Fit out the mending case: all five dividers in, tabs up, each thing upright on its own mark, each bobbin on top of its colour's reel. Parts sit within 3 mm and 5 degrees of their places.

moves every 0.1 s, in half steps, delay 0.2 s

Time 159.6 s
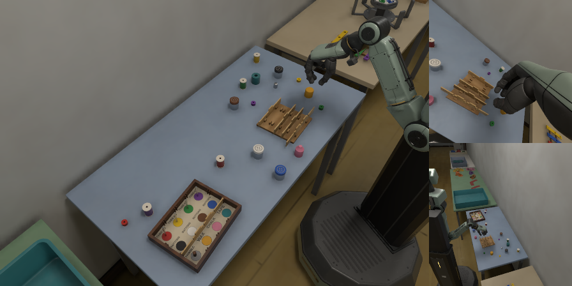C550 R587700490500600500420500560013t519541648i531572650m508572650r487548579e654694419

hold
hold
R500502500
R500512500e502512499
R500524500e500526500
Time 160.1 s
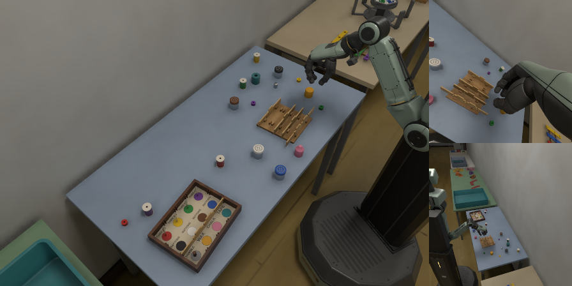C550 R587700490500600500420500560013t519541648i531572650m508572650r487548579e654694419

R500536500e502536499
R500546500e503538494
R500550500e505540493
R500544500e503540496
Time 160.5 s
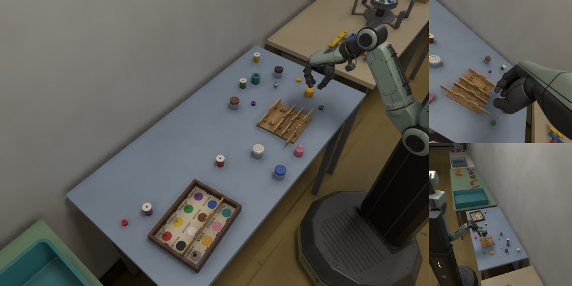C550 R587708490500600500420500560013t519541648i531572650m508572650r487548579e654701419

R499540498e502540499
R500538500e502540499
R500536500e500540500
R500536500e500540500
